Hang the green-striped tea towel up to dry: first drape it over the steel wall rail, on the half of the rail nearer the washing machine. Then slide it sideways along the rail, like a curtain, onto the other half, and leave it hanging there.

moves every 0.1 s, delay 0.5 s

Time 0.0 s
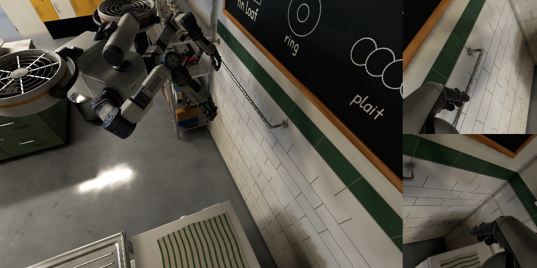C553 R498649392500600501591501458096t515488623i521606624m504606625r487607622l472604602e432628356 L507659479500600500409500542096t515512623i521394624m504394625r487393622l472396602e460636548

hold
R500502500 L500502500
R500508500e500508500 L500508500e500508500
R500516500e500516500 L500516500e500516500
R500522500e500521500 L500521500e500521500
R500526500e500523499 L500526500e502526501
R500523500e500522499 L500524500e501524501
R500521500e500521500 L500521500e500521500
R500521500e500521500 L500521500e500521500
R500521500e500521500 L500521500e500521500
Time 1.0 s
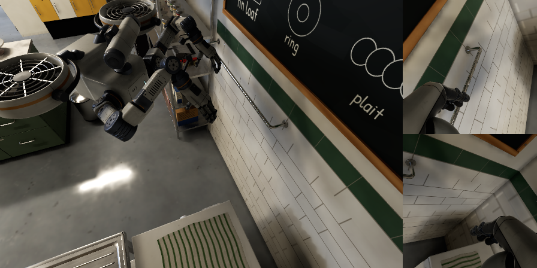C553 R498654392500600501591501458096t515488623i521606624m504606625r487607622l472604602e432632356 L507664479500600500409500542096t515512623i521394624m504394625r487393622l472396602e460640548

R500520500e500520500 L500520500e500520500
R500519500e500520500 L500519500e500519500
R500518500e500519501 L500518500e499518500
R500513500e500517502 L500513500e497514499
R500507500 L500506500
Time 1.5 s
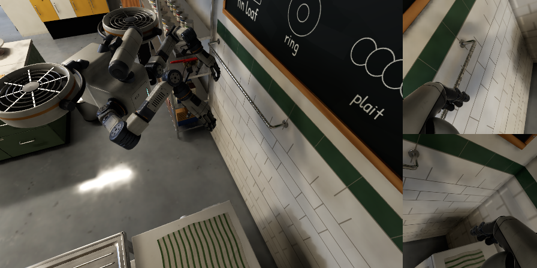C553 R498666392500600501591501458096t515488623i521606624m504606625r487607622l472604602e432644356 L507676479500600500409500542096t515512623i521394624m504394625r487393622l472396602e460653548

hold
R500500500
R500501500
L500501500
R500501499t500504501i500496501m500495500r500495500l500497502
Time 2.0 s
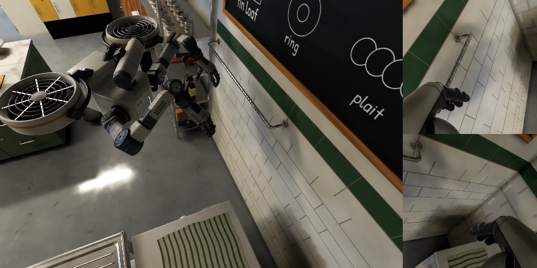C553 R498676391499600501591501458096t515488623i521606624m504606625r487607622l472604602e432655356 L507685479500600500409500542096t515512623i521394624m504394625r487393622l472396602e460663548

R497508493500502500500t500512501i500488501m500488500r500488500l500491505
R493516484500504500500t500511501i500487501m500488500r500488500
R488525474500507500500t500513500i500488500m500488500r500488500l501491504
R485532467500509500500t500512500i500489500m500488500r500488500l501491503
R484535465500509500500t500503500i500499500m500499500r500494500l501494502
R485534465500509500500t500515500i500492500m500495500r500494500l500493501
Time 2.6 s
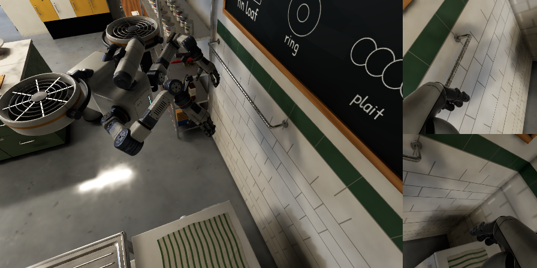C553 R497676391500600501591501458096t515490624i521603625m504604625r488604622l472603603e432655356 L507685479500600500409500542096t515512623i521394624m504394625r487393622l472396602e460663548

R484535464500510500500t500503500i500499500m500499500
R484535465499510501500t501516499i500491500m500494500
R484536465499509501500t500498500i500499500
R484535465500509500500t500506500i500496500
R484535464500510500500t499493500i500502500
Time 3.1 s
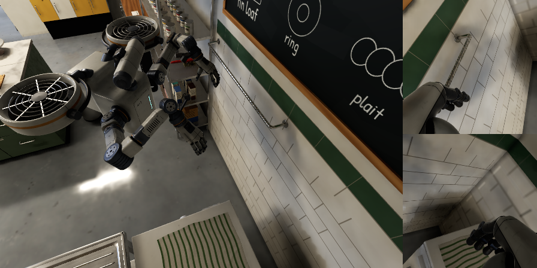C553 R490691376500600501584500445067t515506624i521588626m504589625r488587622l473589609e422664347 L507685479500600500409500542096t515512623i521394624m504394625r487393622l472396602e460663548

R484535464500510500500
R484535465499509500500
R485534466499509500500
R485534465500509500500
R484535464500510500500
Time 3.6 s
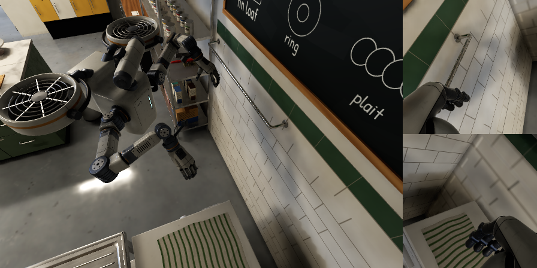C553 R481710357500600501572500431051t515516625i521581626m504583625r488584622l473585609e407675339 L507685479500600500409500542096t515512623i521394624m504394625r487393622l472396602e460663548

R483535464499510500500
R484534466499509500500
R484536466500509500500
R485536466500508500500
R486537468499507500500
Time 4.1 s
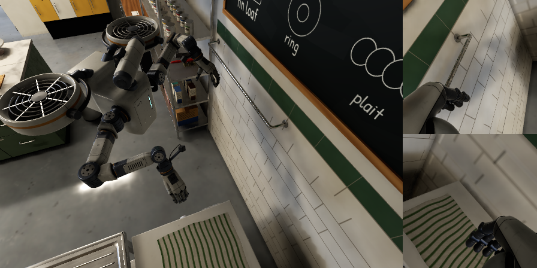C553 R472730337500600501559501419057t515511624i521583626m504583625r488584622l473585609e393683337 L507685479500600500409500542096t515512623i521394624m504394625r487393622l472396602e460663548

R486539468499507500500
R486540470499507500500
R487540472500506499500
R488542473500504499500e508509500
R490543476499503500500e513509500
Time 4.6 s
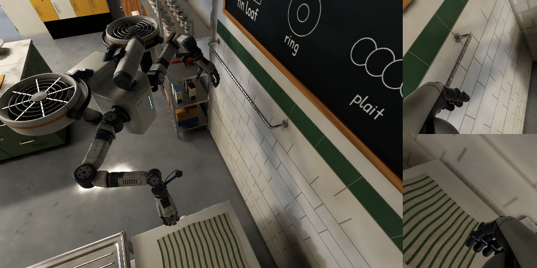C553 R464749319500600501545501411057t515511624i521583626m504583625r488584622l473585609e385687338 L507685479500600500409500542096t515512623i521394624m504394625r487393622l472396602e460663548

R491545478
R492545481
R493542484
R495533487
R497524491
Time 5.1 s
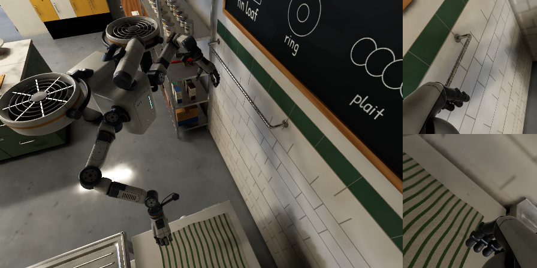C553 R456772303500600501535501406057t515511624i521583626m504583625r488584622l473585609e386692338 L507685479500600500409500542096t515512623i521394624m504394625r487393622l472396602e460663548

R498516494
R499509496
hold
hold
hold
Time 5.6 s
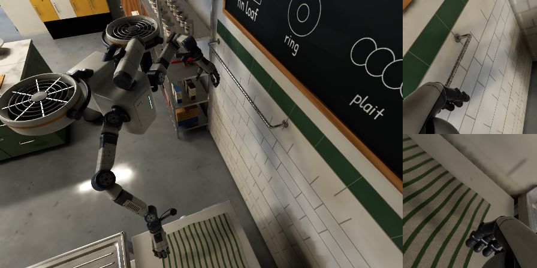C553 R452793294500600500534500406057t515511624i521583626m504583625r488584622l473585609e395701340 L507685479500600500409500542096t515512623i521394624m504394625r487393622l472396602e460663548

hold
R500500500
R500505501
R501511502
R502514503
R502514502
R502512502
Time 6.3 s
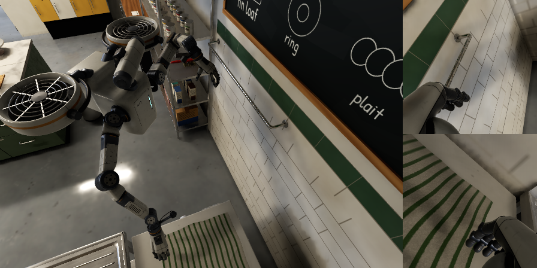C553 R451797292500600500534500406057t515511624i521583626m504583625r488584622l473585609e398704340 L507685479500600500409500542096t515512623i521394624m504394625r487393622l472396602e460663548

R501510502
R500507501
R500505500
R500504500
R500503500
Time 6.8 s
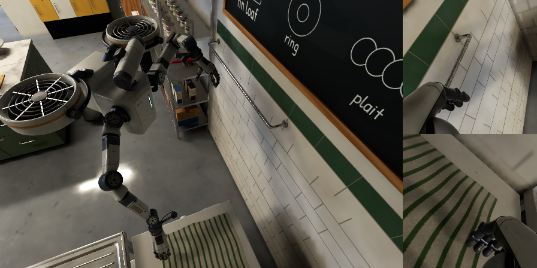C553 R452802293500600500534500406057t515511624i521583626m504583625r488584622l473585609e401707342 L507685479500600500409500542096t515512623i521394624m504394625r487393622l472396602e460663548

R500503500
R500503500
R500503500
R500504500
hold
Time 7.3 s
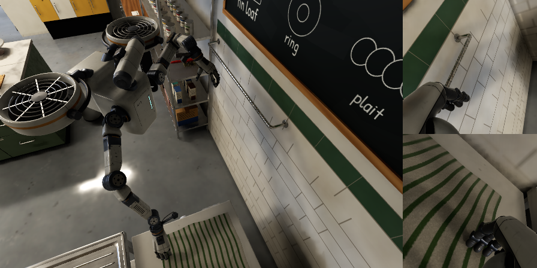C553 R452806294500600500534500406057t515511624i521583626m504583625r488584622l473585609e403710343 L507685479500600500409500542096t515512623i521394624m504394625r487393622l472396602e460663548

hold
Rt501501501
hold
R499504501500499500500
Rt501501500
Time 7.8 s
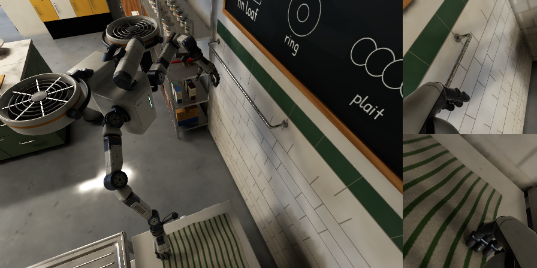C553 R452807294500600500534500406058t514510624i521583626m504583625r488584622l473585609e404711344 L507685480500600500409500542096t515512623i521394624m504394625r487393622l472396602e460663548

R500504500
hold
hold
Rt500505500i500496500m500495500r500495500l500495500
hold
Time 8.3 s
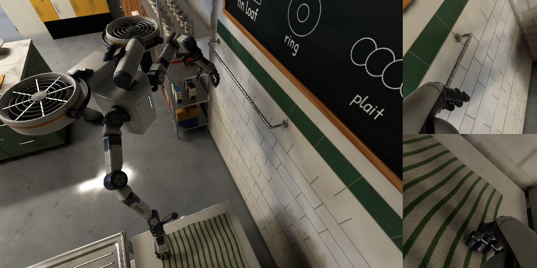C553 R452807294500600501534500406057t515511625i521583626m504583625r488584622l473585609e404711344 L507685480500600500409500542096t515512623i521394624m504394625r487393622l472396602e460663548

Ri500496500m500495500r500495500l500495500
Ri500495500m500495500r500495500l500495500
R500503500t500505500i500495500m500495500r500495500l500494500
Ri500494500m500495500r500495500l500495500
Rt500505500i500494500m500495500r500495500l500495500
Rt500505500i500494500m500495500r500495500l500495500
